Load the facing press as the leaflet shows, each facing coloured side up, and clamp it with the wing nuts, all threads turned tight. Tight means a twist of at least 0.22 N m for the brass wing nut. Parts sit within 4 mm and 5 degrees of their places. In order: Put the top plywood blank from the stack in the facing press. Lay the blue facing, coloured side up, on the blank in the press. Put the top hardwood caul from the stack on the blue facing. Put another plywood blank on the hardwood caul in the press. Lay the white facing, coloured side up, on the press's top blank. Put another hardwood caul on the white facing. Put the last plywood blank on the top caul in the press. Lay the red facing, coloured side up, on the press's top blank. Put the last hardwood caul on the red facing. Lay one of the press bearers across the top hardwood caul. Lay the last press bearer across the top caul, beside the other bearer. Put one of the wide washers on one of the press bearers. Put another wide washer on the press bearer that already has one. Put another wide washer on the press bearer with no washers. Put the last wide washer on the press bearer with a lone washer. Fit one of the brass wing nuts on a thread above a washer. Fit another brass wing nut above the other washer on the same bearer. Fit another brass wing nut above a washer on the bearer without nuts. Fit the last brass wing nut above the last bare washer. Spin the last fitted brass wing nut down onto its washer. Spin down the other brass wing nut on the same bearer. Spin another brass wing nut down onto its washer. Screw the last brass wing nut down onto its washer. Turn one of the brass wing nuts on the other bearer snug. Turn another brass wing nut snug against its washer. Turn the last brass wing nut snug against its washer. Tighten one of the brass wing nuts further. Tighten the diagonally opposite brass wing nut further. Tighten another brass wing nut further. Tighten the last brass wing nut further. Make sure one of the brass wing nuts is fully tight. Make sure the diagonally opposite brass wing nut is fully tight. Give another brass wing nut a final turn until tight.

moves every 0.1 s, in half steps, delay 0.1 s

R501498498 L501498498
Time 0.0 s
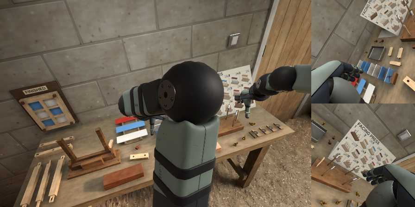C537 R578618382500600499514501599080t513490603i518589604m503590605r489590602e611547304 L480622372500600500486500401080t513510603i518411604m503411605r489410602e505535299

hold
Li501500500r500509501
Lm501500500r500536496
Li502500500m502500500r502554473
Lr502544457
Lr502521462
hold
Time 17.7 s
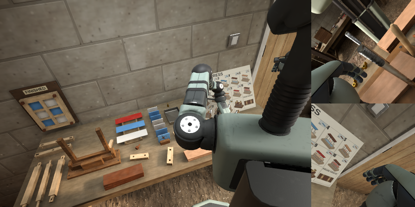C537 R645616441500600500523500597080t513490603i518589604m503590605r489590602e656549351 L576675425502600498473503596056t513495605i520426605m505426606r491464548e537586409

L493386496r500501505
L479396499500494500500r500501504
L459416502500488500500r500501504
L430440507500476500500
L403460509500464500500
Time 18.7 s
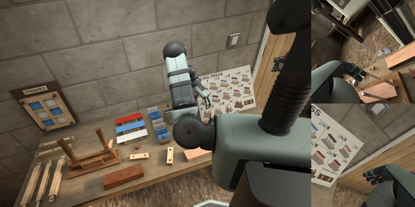C537 R645616441500600500523500597080t513490603i518589604m503590605r489590602e656549351 L542647429503600499427502569063t513499605i520423605m505423606r491466555e508556398

L406516510500434500500
L408518510500432500500
L408518510500430500500
L410518509500430500500
L410516511500430500500
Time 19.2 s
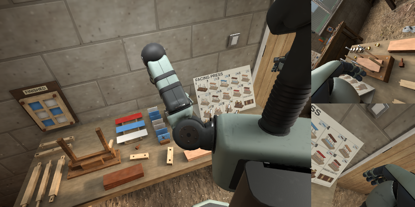C537 R645616441500600500523500597080t513490603i518589604m503590605r489590602e656550351 L517652432503600501401503513063t513499605i520423605m505423606r491466555e488553391

L412516511500428500500
L412518511500428500500
L412518511500430500500
L412516511498428500500
L412516509498428500500
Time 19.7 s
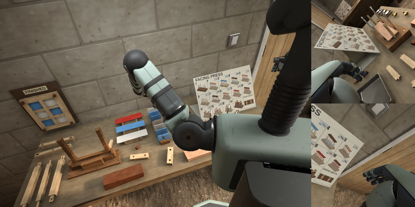C537 R645616441500600500523500597080t513490603i518589604m503590605r489590602e656550351 L492657435502600502414503450063t513499605i520423605m505423606r491466555e473555381

L410518509500430500500e478508485
L408518512500432502500e489508497
L408518512500432500500e498508509
L406520512500434500500e499512515
L404520513500438500500
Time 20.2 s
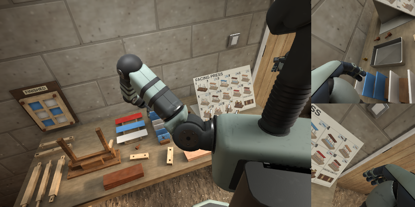C537 R645616441500600500523500597080t513490603i518589604m503590605r489590602e656550351 L468662438501600502461502408063t513499605i520423605m505423606r491466555e468556378

L402522511500440500500
L398524510500442500500
L396528513498448500500
L400532514500456500500
L416538510500466500500
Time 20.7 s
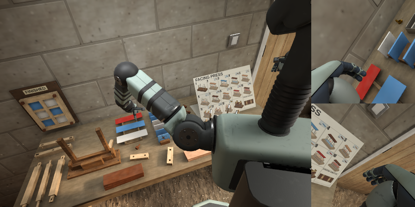C537 R645616441500600500523500597080t513490603i518589604m503590605r489590602e656550351 L440669441500600501512501401063t513499605i520423605m505423606r491466555e463563380

L436540507500478500500
L464538503500488502500
L487532499
L500518498
hold
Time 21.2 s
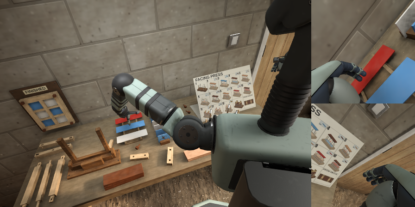C537 R644616441500600500523500597080t513490603i518589604m503590605r489590602e656550351 L428680442500600501527501404063t513499605i520423605m505423606r491466555e457575382

hold
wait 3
L506496499
hold
hold
hold
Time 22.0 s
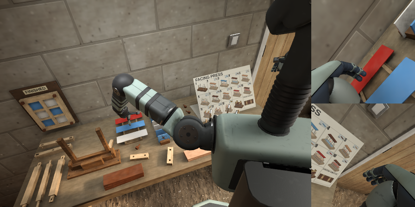C537 R645616441500600500523500597080t513490603i518589604m503590605r489590602e656550351 L429680443499600501526501404063t513499605i520423605m505423606r491466555e457575382

L500514492
L497532488500500498500
L497544488
L501548494e483544498
L501540496
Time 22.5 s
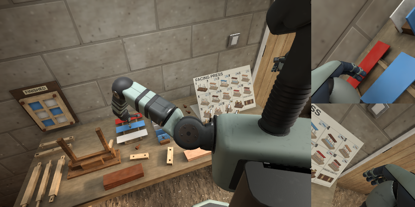C537 R645616441500600500523500597080t513490603i518589604m503590605r489590602e656550351 L428685441500600501526501404063t513499605i520423605m505423606r491466555e456580382

L501528498
L501512498
hold
hold
Li500502500m500501500
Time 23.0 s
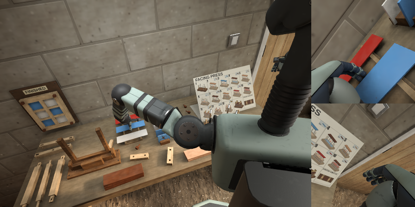C537 R645616441500600500523500597080t513490603i518589604m503590605r489590602e656550351 L428692441500600501526501404063t513499605i520423605m505423606r491466555e453586382

Lt500496500i500505500m500505500
Li500505500
Li500505500m500505500
Lt500497500i500505500m500505500
Lt500497500i500505500m500505500
Lt500501500i500501500m500505500
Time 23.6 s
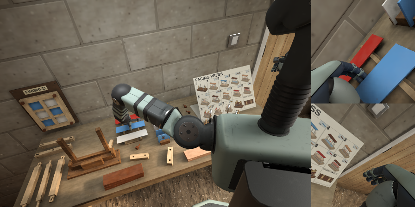C537 R645616441500600500523500597080t513490603i518589604m503590605r489590602e656550351 L428692441500600501526501404053t513495605i520430605m505429606r491466555e453586382

Lt500498500i500501500m500501499
Lt500495500r500500498
Lt500494500i500502500
Lm500501500r500500498
Lm500503500r500500498
Lt500496500r500500498
hold
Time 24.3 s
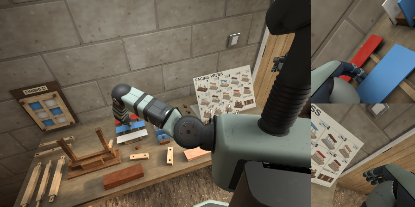C537 R645616441500600500523500597080t513490603i518589604m503590605r489590602e656550351 L428692441500600501526501404052t513495605i520430605m505430605r491466553e453586382

L501494498
L501488498
L501474498
L505458497
L513442495500504500500
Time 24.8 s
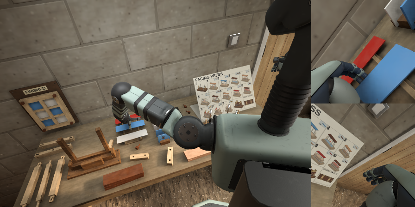C537 R645616441500600500523500597080t513490603i518589604m503590605r489590602e656550351 L428689441500600501526501404052t513495605i520430605m505430605r491466552e454584382

L525430494500510500500
L545424491500520500500
L567424488500532500500
L583434486500542502500
L593444484500548500500
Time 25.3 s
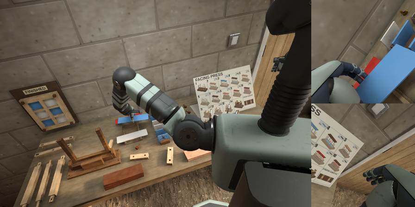C537 R645616441500600500523500597080t513490603i518589604m503590605r489590602e656550351 L440671440500600501508501400052t513495605i520430605m505430605r491466552e460568380

L597454485500552500500
L597462485500556500500
L595468485500560500500e521478501
L595472485500564500500
L595476485500566500500
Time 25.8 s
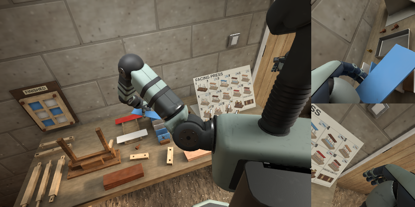C537 R645616441500600500523500597080t513490603i518589604m503590605r489590602e656550351 L465661437501600501459501409052t513495605i520430605m505430605r491466552e469557379

L593478486500566500500
L591478486500566498500
L591478486500568498500
L591480486500568500500
L591480486500568500500
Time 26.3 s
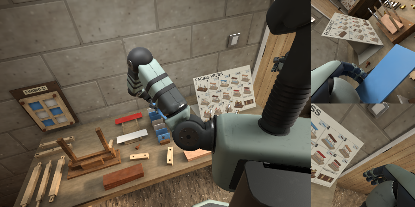C537 R645616441500600500523500597080t513490603i518589604m503590605r489590602e656550351 L490655434501600500413501450052t513495605i520430605m505430605r491466552e477553383

L589478487500568500500
L589478487500570500500
L589478487500570500500
L589480485500568500500
L589480485500566502500
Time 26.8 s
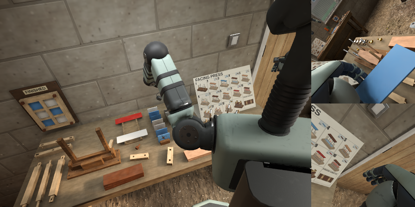C537 R645616441500600500523500597080t513490603i518589604m503590605r489590602e656549351 L513650432501600499401501512052t513495605i520430605m505430605r491466552e491552391

L591478486500566502500
L593478486500564500500
L595478485500564500500
L597480485500562500500
L600482486500558500500
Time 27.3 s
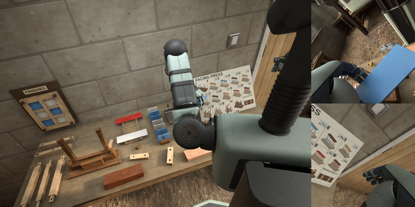C537 R645616441500600500523500597080t513490603i518589604m503590605r489590602e656549351 L538645429500600499425501566052t513495605i520430605m505430605r491466552e508554397

L601484486500554500500
L603488485500550500500
L603498485500544500500
L598508487500536500500
L577524487500524500500
